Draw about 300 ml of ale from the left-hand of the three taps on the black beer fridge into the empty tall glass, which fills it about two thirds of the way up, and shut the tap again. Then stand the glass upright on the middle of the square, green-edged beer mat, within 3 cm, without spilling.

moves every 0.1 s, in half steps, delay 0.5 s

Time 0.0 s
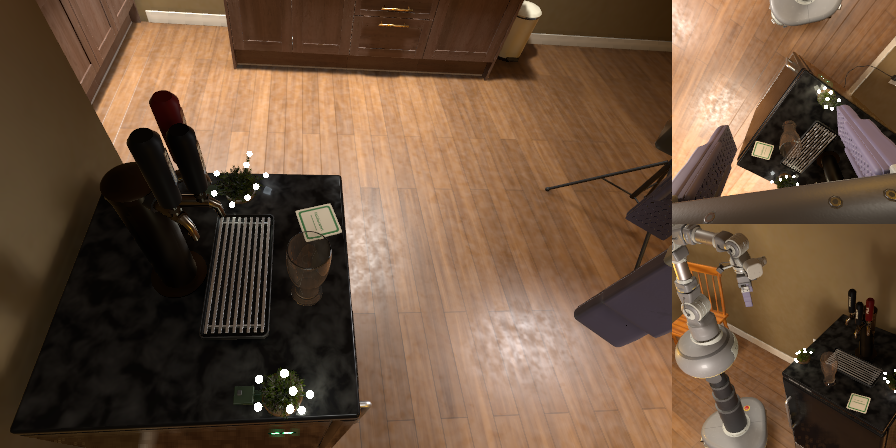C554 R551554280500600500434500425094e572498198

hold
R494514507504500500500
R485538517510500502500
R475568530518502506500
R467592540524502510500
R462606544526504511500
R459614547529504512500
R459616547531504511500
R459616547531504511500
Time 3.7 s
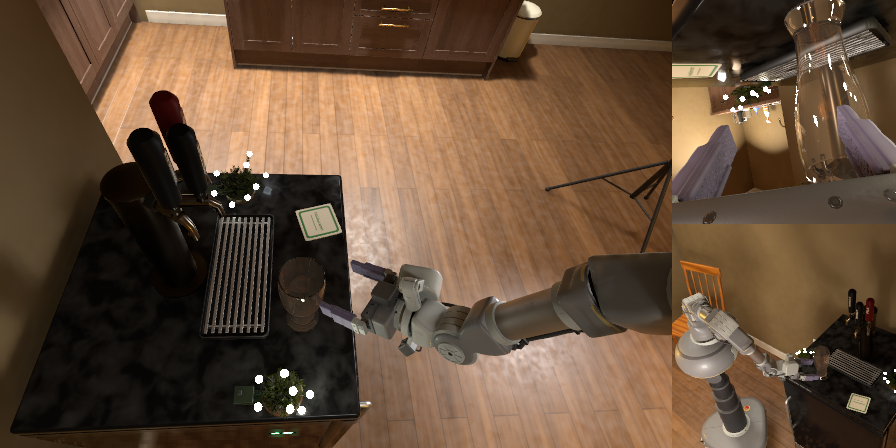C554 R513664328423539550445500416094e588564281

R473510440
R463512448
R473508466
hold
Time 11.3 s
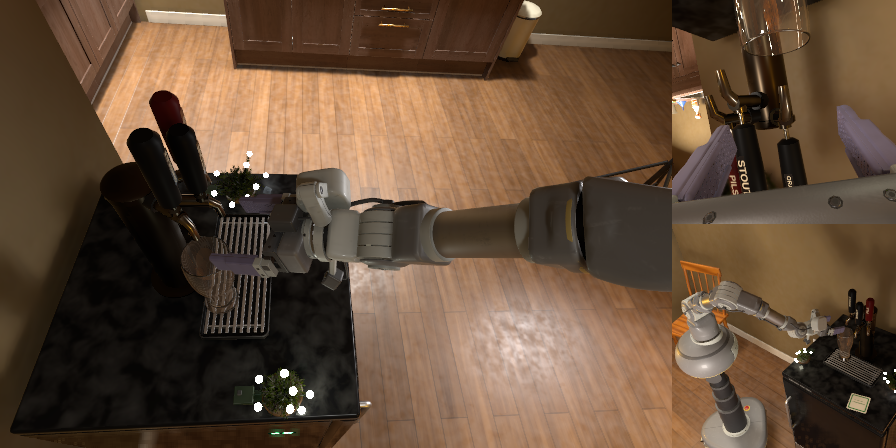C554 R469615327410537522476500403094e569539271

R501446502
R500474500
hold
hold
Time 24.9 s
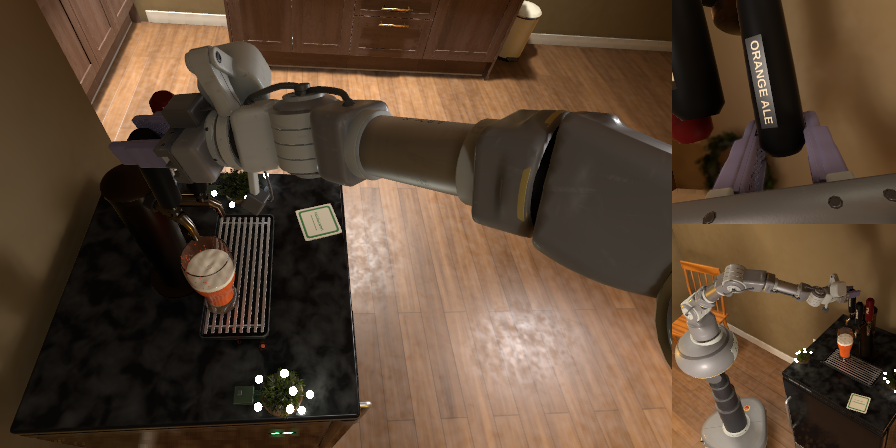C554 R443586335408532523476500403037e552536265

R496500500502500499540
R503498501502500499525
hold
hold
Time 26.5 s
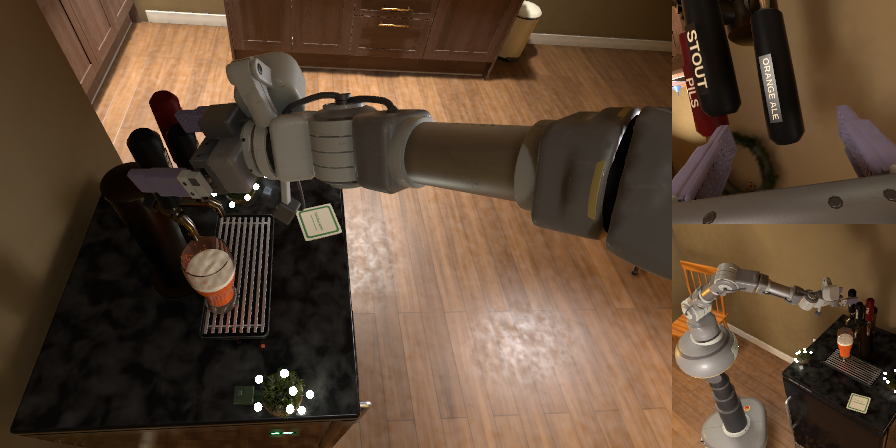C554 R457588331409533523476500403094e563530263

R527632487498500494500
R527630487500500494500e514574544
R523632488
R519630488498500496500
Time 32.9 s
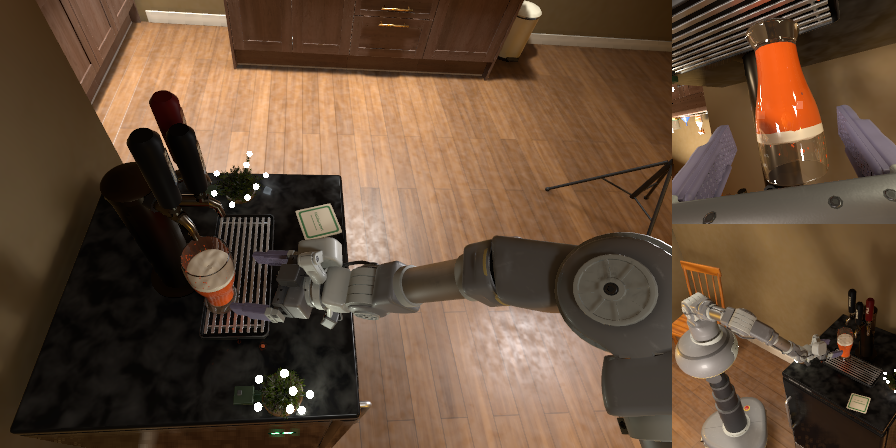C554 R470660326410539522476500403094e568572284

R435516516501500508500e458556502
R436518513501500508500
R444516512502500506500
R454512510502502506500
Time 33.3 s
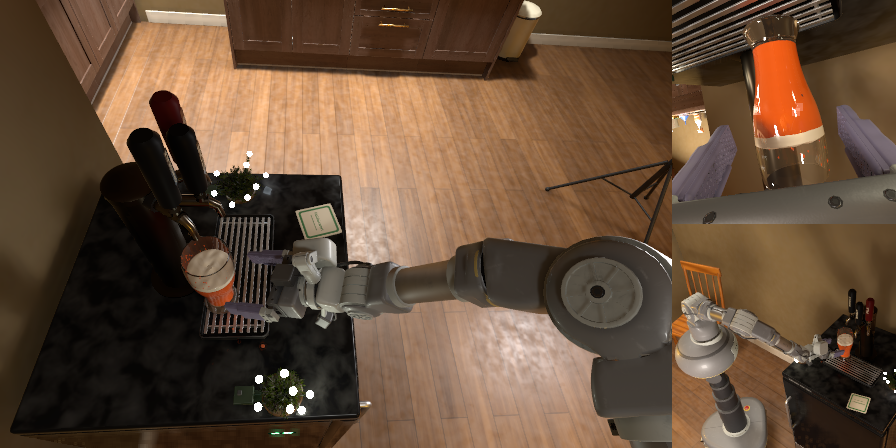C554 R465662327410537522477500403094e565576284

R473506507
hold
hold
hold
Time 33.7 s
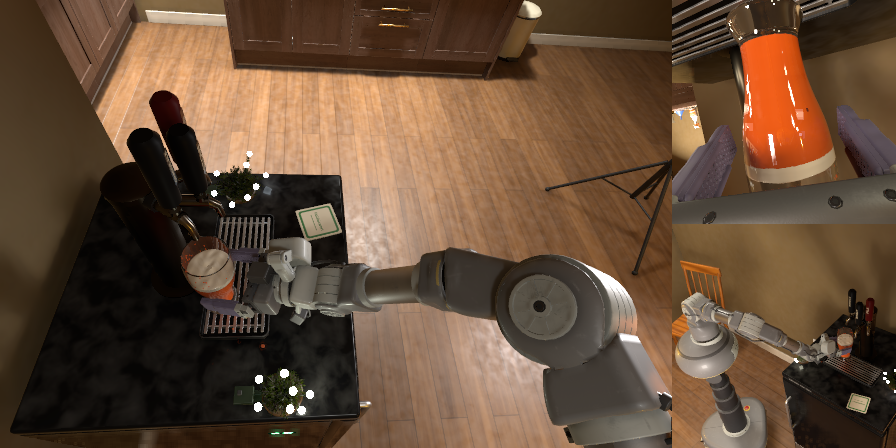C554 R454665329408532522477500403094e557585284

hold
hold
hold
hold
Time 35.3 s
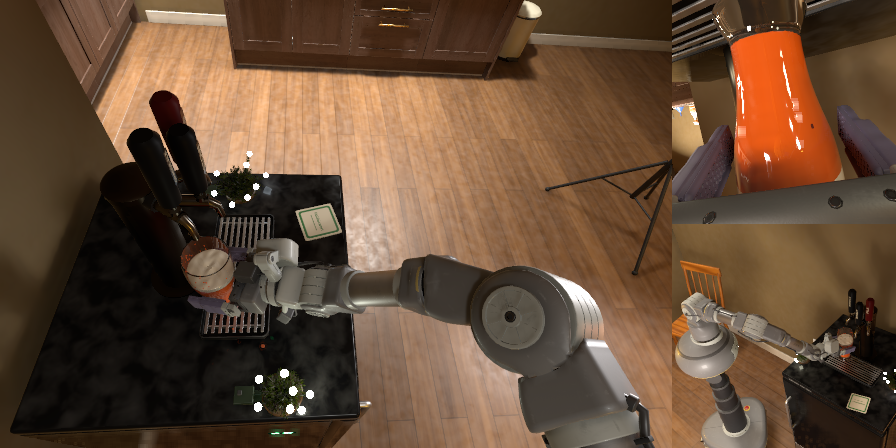C554 R450666330408531523476500403094e555588284

R500478500
R500470500
R501472497
R501482497
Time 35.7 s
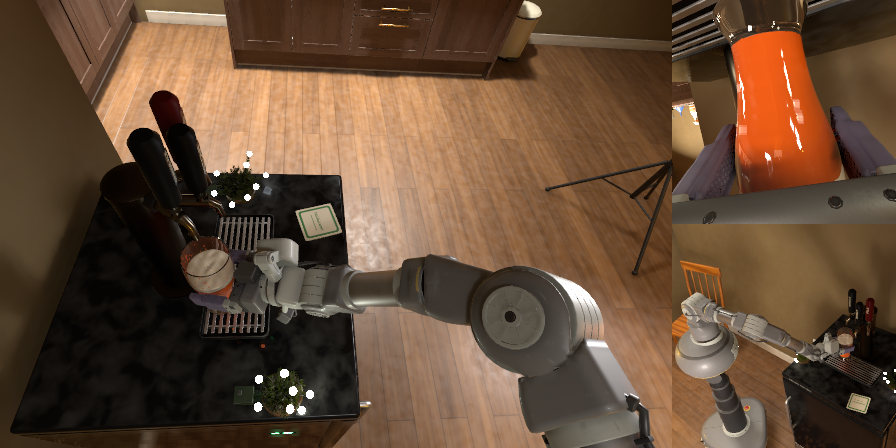C554 R450666330408531523476500403083e555588284

R502490499
hold
hold
hold
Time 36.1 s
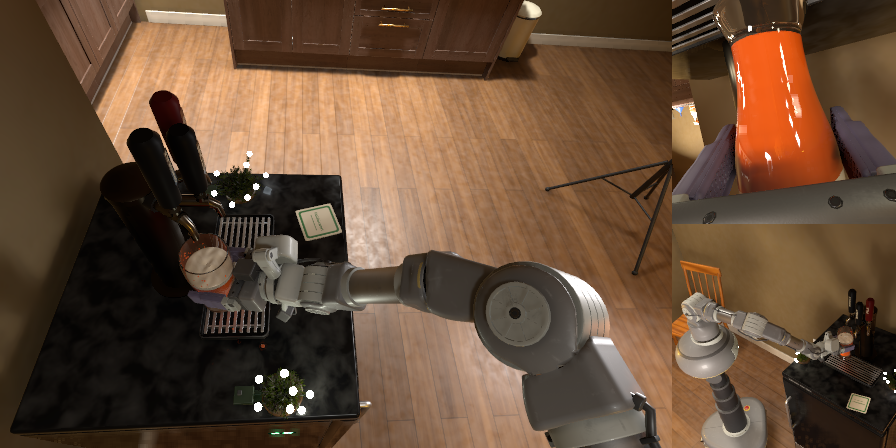C554 R450663330408531523476500403083e555585284

hold
hold
R501494497
hold
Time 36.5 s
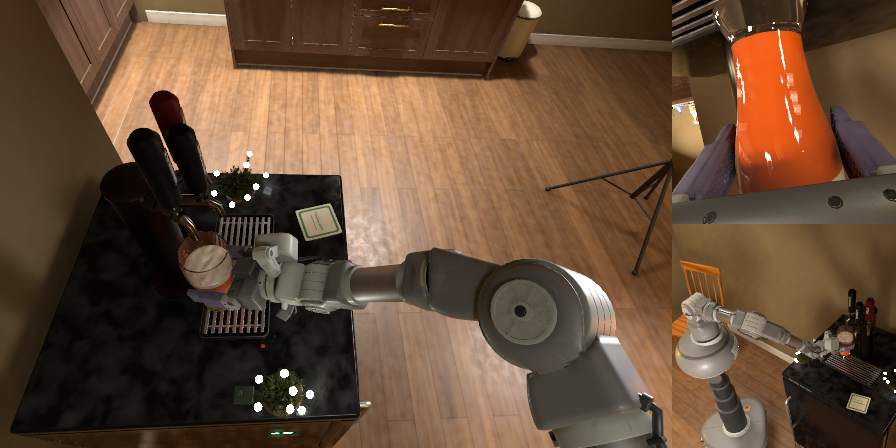C554 R450662330408531523476500403083e555584284

hold
hold
R522496506501504502500
R544496512501510502500
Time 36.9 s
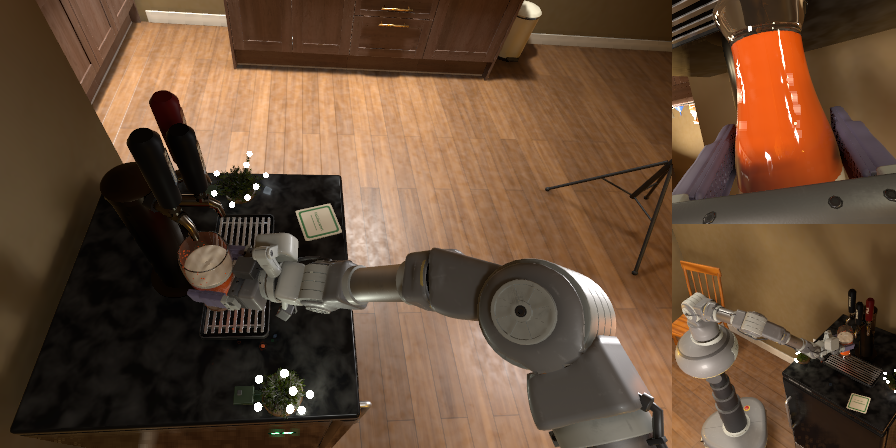C554 R450662330408531523476500403083e555584284

R572494522501518502500
R586494529500522500500
R589494543500526500500
R587496559500532500500
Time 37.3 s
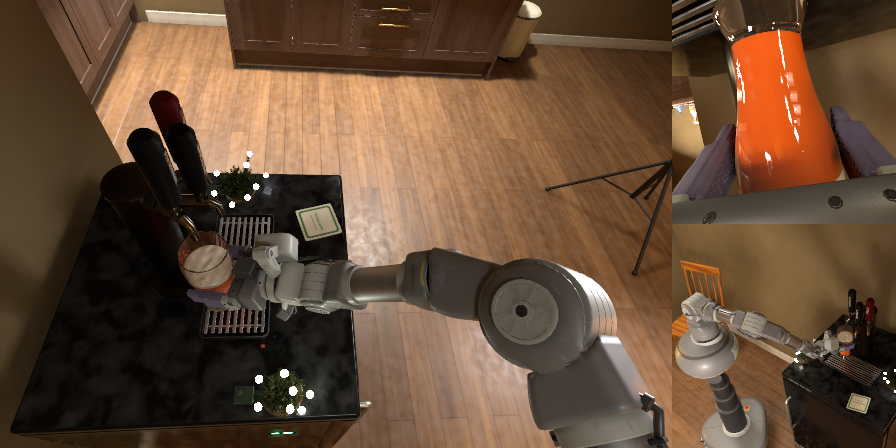C554 R451662330408531523476500403083e556584284

R580498579500538500500
R575498592500542500500
R570498601500542500500
R567498604501544502500e496510502
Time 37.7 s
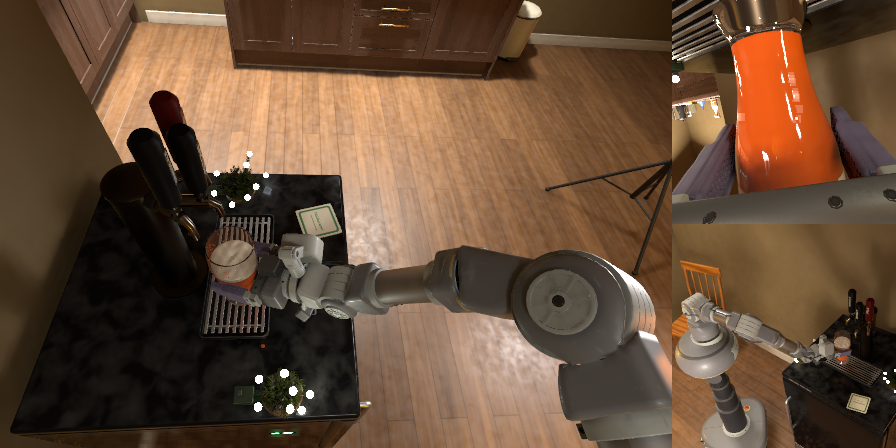C554 R463661335411531533465500406083e563582285

R568496606501544502500e490512502
R567498604500546500500e483512501
R567496604500544500500e476512499
R565498601500544500500e471518499
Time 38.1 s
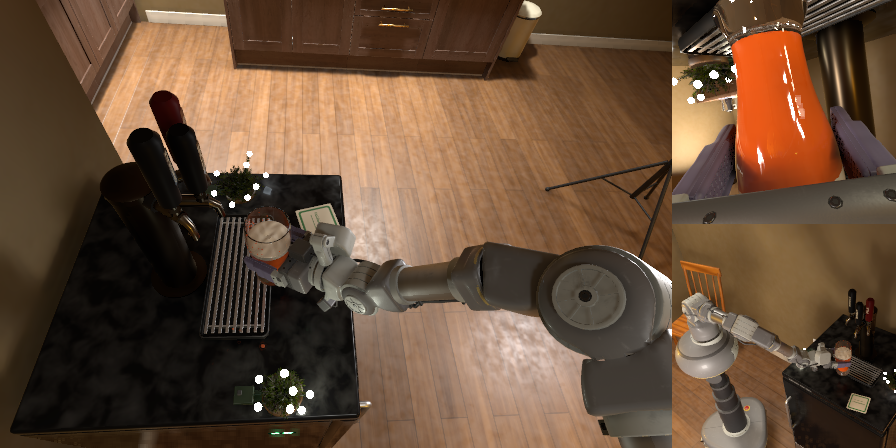C554 R479662351423531555442500419083e569580285

R558502588500534500500e474526500
R547508572501524502500
R535518553
R524520538503506501500
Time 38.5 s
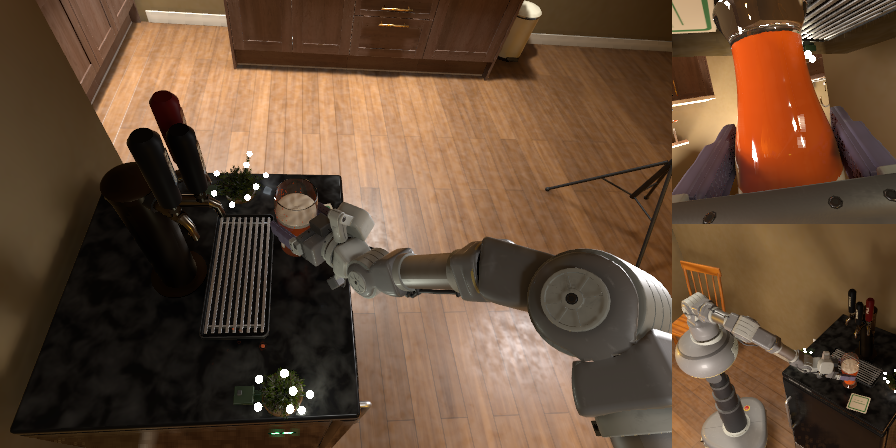C554 R489662368438531572424500435083e567581285

R515520522
R506516510
R501512502500500500500
R500506500
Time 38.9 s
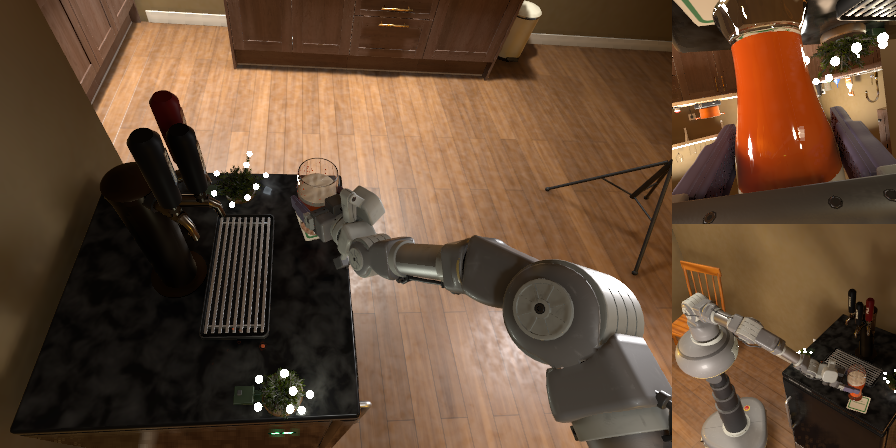C554 R500665385453531583413499451083e563589285

R499504498
hold
hold
hold
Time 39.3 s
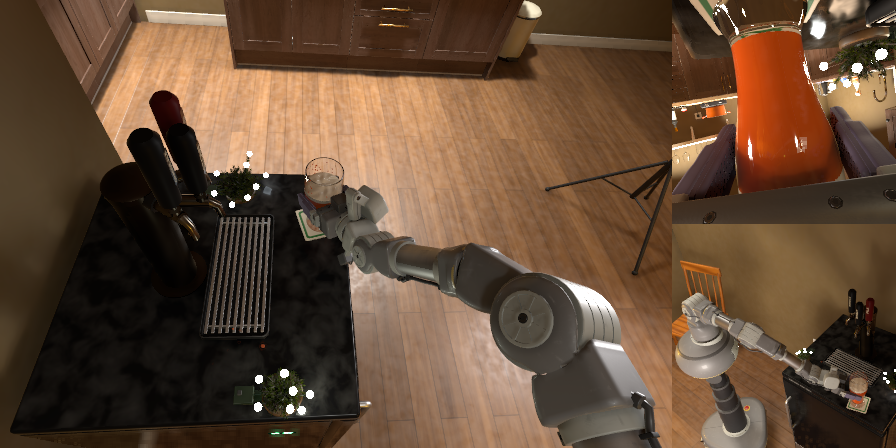C554 R502668388454531583412500452083e563594285

R501494497
hold
R502496499502500499512
hold
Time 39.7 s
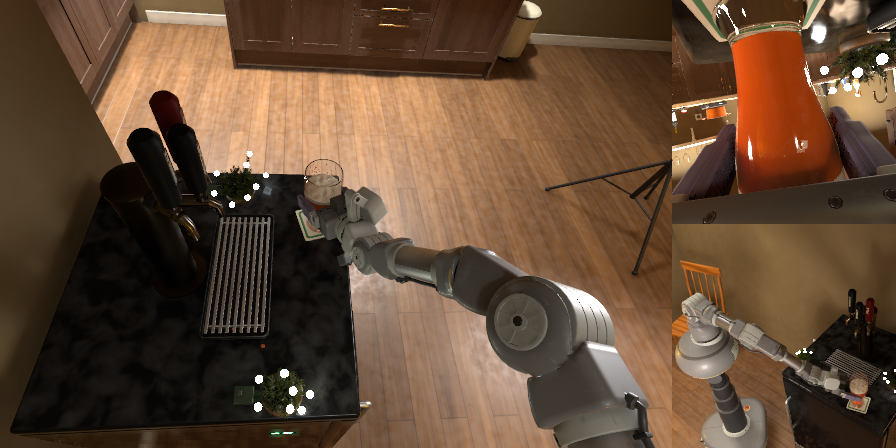C554 R502670388454531583412500452083e563595285

hold
hold
hold
hold
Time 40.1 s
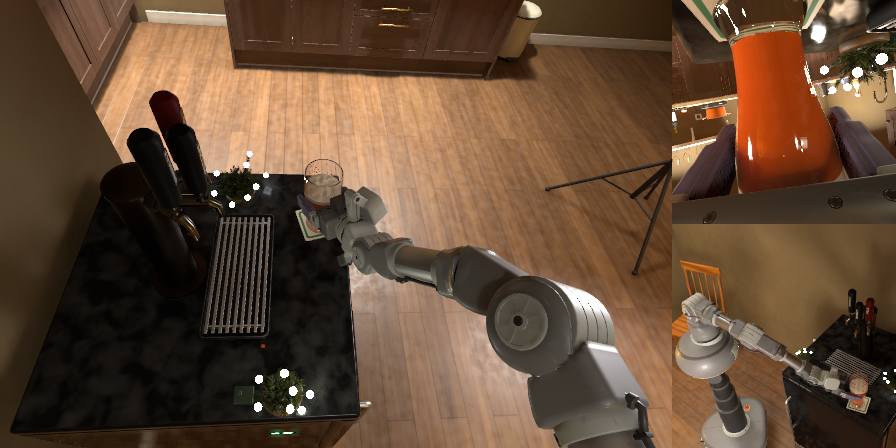C554 R502670388454531583412500452083e563595285

R500502496
R508498482
R519494466
R530490447
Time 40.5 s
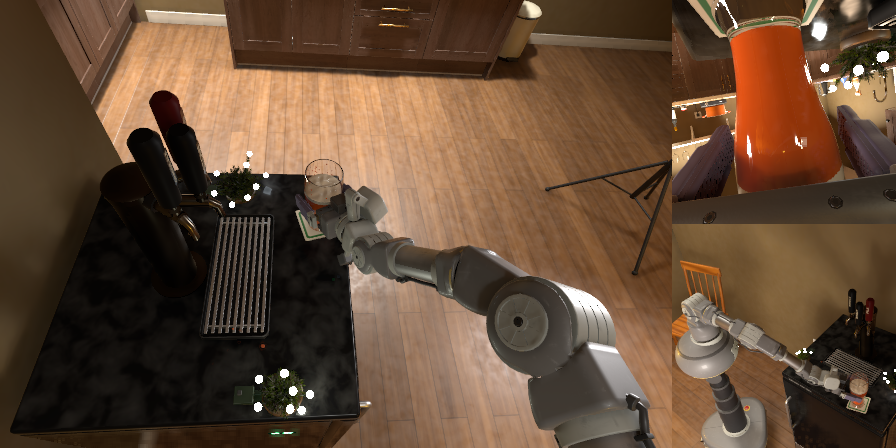C554 R502669388454530584412500452094e563595285

R537488433498500501500
R542484424495500498500
R543480422491500495500e543422495
R543474422483500490500
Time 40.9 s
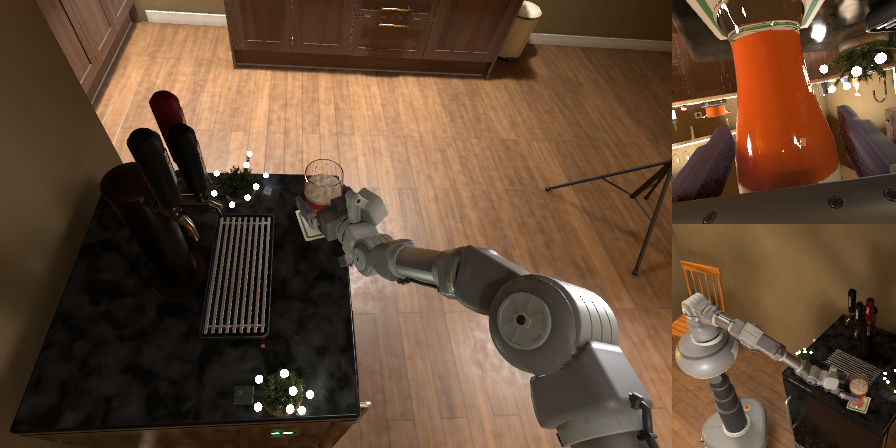C554 R503669385454530584412500452094e564592285

R542470424476500488500
R538472430475500487500
R533478443478500488500
R520486464
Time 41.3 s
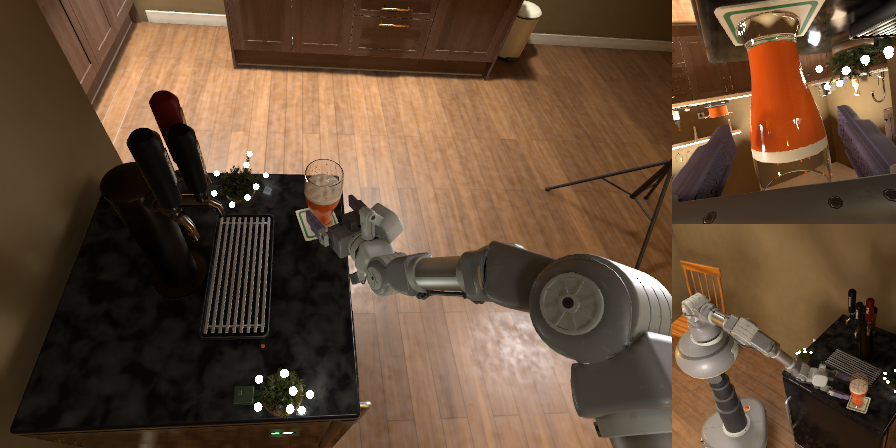C554 R510666373455533583412500452094e571580285

R508494484
hold
hold
hold
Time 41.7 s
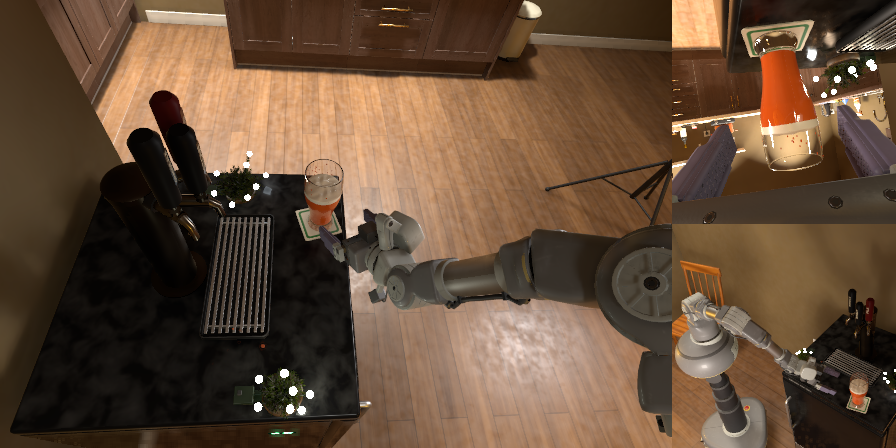C554 R516662361458545578412500452094e574566283

hold
hold
hold
hold
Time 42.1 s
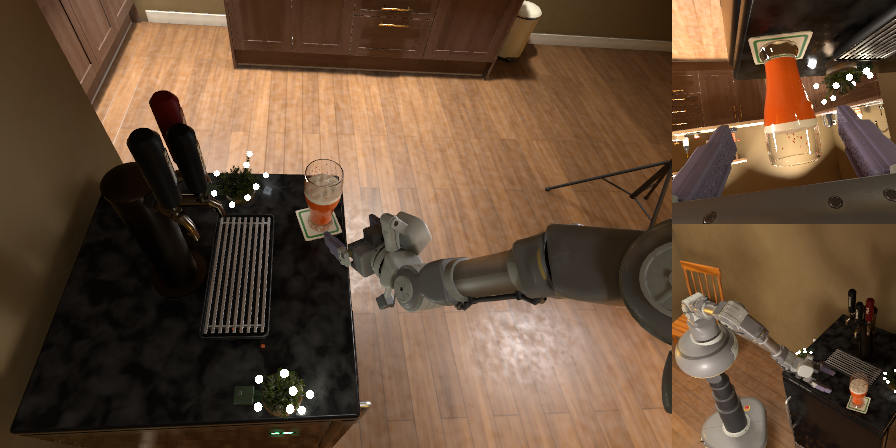C554 R518661358459550576412500452094e575560281

hold
hold
hold
hold
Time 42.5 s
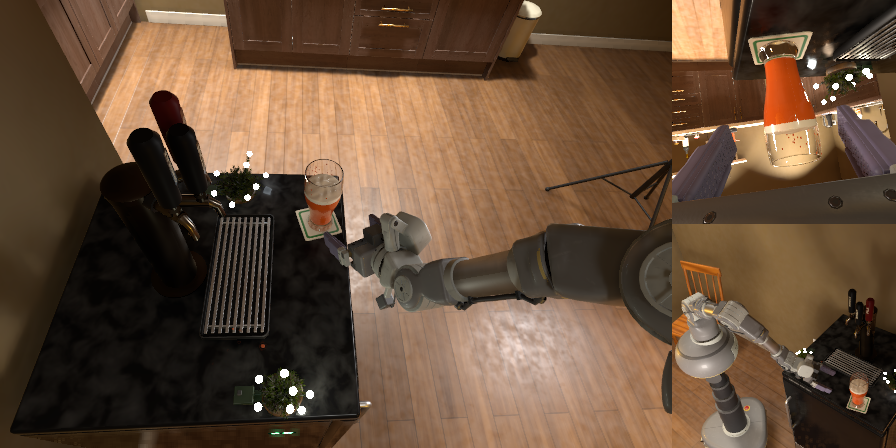C554 R518661358459550576412500452094e575560281

hold
hold
hold
hold
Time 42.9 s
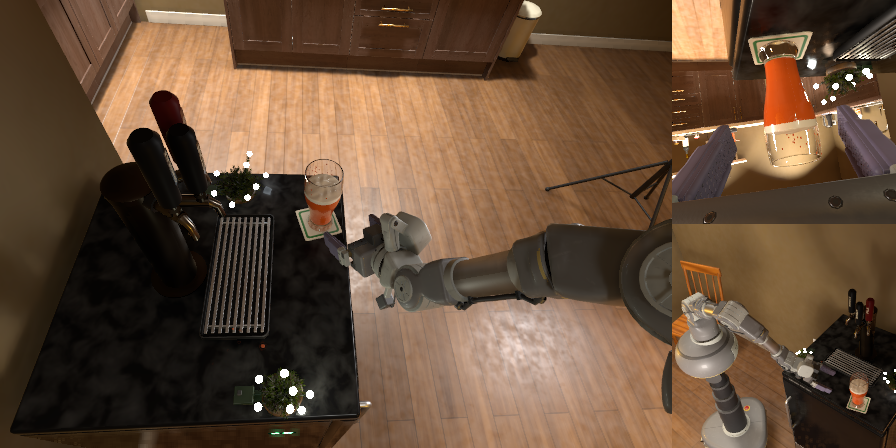C554 R518661358459550576412500452094e575560281

hold
hold
hold
hold
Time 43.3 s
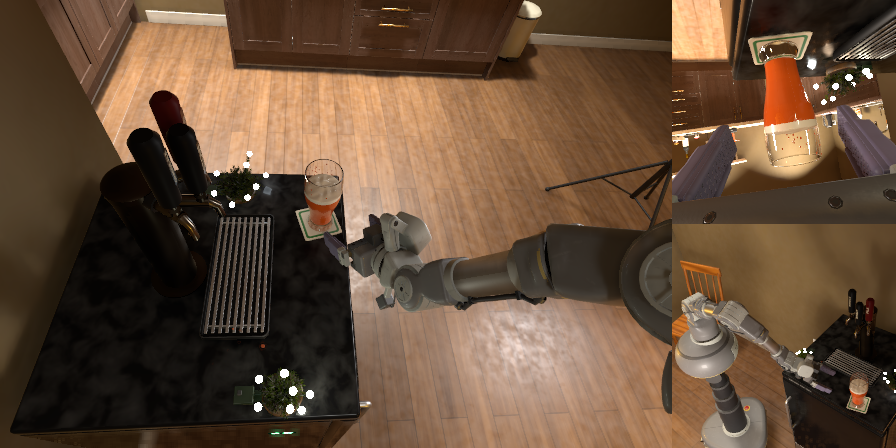C554 R518661358459550576412500452094e575560281

done
